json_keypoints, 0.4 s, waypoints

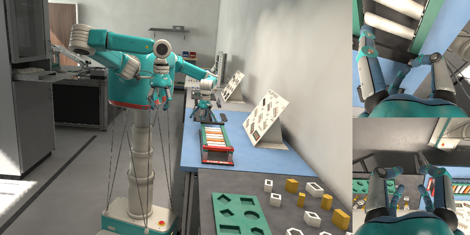R 301 -488 301, 0 0 -100, 45 89 0, 49, tips 0 -31 123, 31 0 123, 0 31 123, -31 0 123. L 334 152 85, 0 0 -100, -16 -99 0, 8, tips 0 9 110, 86 0 116, 0 -12 112, -84 0 117. Base. Camera 697 -1468 559, -30 91 -27, 94 33 6
{"right": {"points": [301.2, -487.6, 421.4, 285.6, -518.2, 301.4, 316.5, -457.1, 301.3], "thumb": [0.0, -30.9, 122.5], "index": [30.8, 0.0, 122.6], "middle": [0.0, 31.0, 122.7], "ring": [-30.9, 0.0, 122.7]}, "left": {"points": [334.5, 151.8, 205.1, 332.0, 138.1, 85.1, 336.3, 165.3, 85.1], "thumb": [0.0, 9.4, 109.9], "index": [86.1, 0.0, 116.2], "middle": [0.0, -11.6, 112.3], "ring": [-83.7, 0.0, 117.4]}, "base": [0.0, 0.0, 0.000]}

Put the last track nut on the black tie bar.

{"right": {"points": [301.6, -487.5, 421.3, 285.8, -518.2, 301.4, 316.8, -457.0, 301.3], "thumb": [0.0, -30.6, 122.5], "index": [30.9, 0.0, 122.6], "middle": [0.0, 30.4, 122.6], "ring": [-30.3, 0.0, 122.6]}, "left": {"points": [334.9, 152.3, 204.6, 331.9, 135.1, 84.6, 337.3, 169.5, 84.6], "thumb": [0.0, 13.5, 109.8], "index": [86.1, 0.0, 115.2], "middle": [0.0, -15.8, 112.4], "ring": [-85.5, 0.0, 116.9]}}
